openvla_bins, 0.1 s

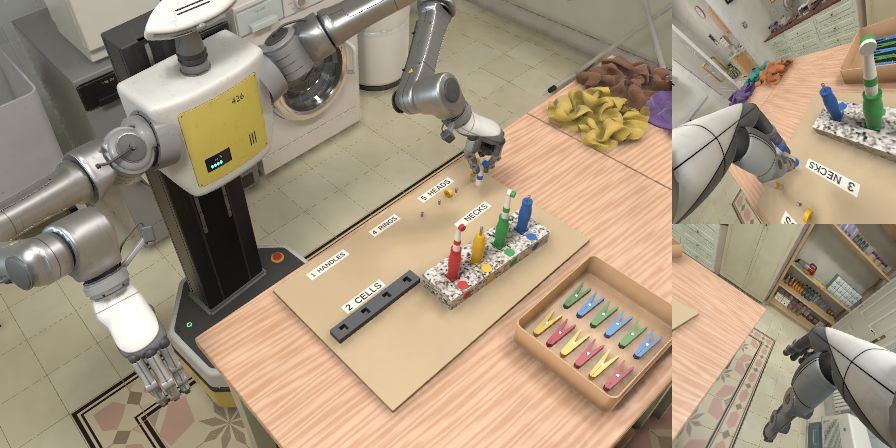R -272 215 953, 6 68 73, 57 58 -58, 104, tips 9 -10 133, 25 112 135, 7 113 135, -11 113 131. L 329 -128 1374, 7 68 73, -99 11 -1, 0, tips 17 -40 134, 17 -61 135, 7 -47 73, -11 -44 64. Base. Camera 1076, -6 -68 -73

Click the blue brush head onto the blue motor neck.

128 128 128 128 128 128 255 128 128 128 128 128 128 128 128 128 128 128 128 136 130 113 129 133 133 0 128 128 128 128 128 128 128 128 128 128 128 127 128 128 128
